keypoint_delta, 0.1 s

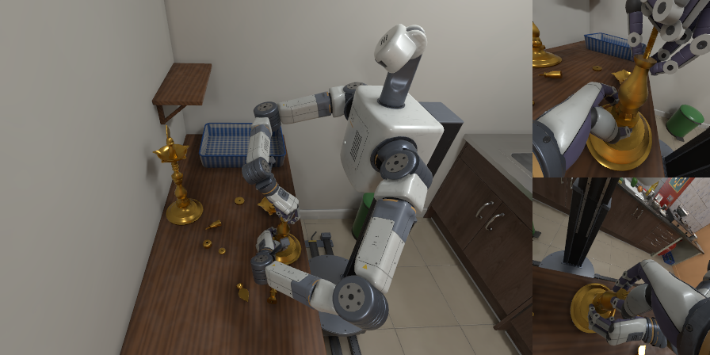R 98 748 675, 1 100 2, 95 -1 -31, 13, tips 18 30 123, 24 52 124, 3 63 126, -10 43 56, -22 42 51. L 89 870 666, 60 64 49, 54 12 -83, 40, tips 14 -20 124, 23 -78 125, 6 -71 125, -10 -43 56, -22 -42 51. Base. Camera 1721, 2 64 76, 100 -4 0

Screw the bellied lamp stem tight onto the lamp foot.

R498498500511500495486500501t502525491i497490497m502477489r500500500l500500500 L500500501492499511508503486t506469491i499515496m499515495r500500500l500500500 B500500500
